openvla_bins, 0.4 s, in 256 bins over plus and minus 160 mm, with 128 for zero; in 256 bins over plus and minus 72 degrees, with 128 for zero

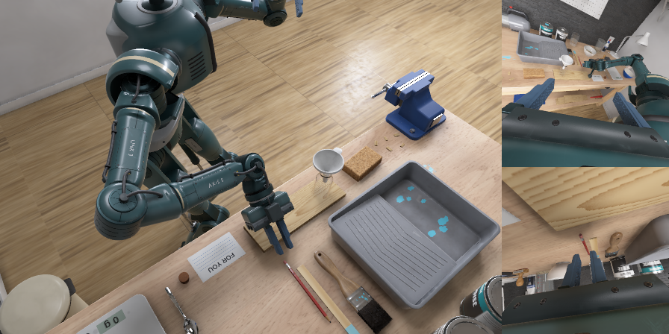R 78 189 881, 41 90 15, 83 -43 34, 18. L 71 -414 965, 7 97 -25, -96 0 -29, 110. Camera 871, 0 -62 -79

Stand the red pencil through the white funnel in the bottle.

134 152 138 128 128 128 42 128 128 128 128 128 128 255
